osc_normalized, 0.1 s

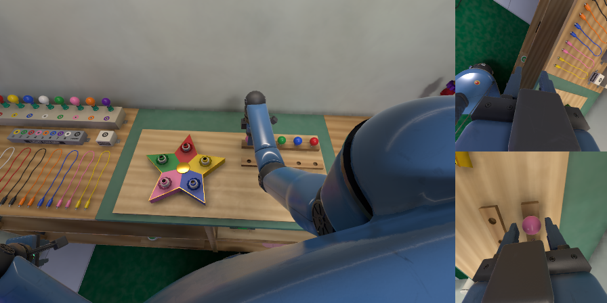R 564 -411 854, 0 0 -100, 89 -45 0, 57. L 432 390 962, 36 18 -91, 91 -29 31, 39. Base. Camera 92 -34 1617, 49 -27 -83, -48 -88 0

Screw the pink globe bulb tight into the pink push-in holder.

[-0.003, 0.001, -0.022, 0.000, 0.000, 0.000, 0.41, 0.000, 0.000, 0.000, 0.000, 0.000, 0.000, 0.17, 0.000, 0.000, 0.000]
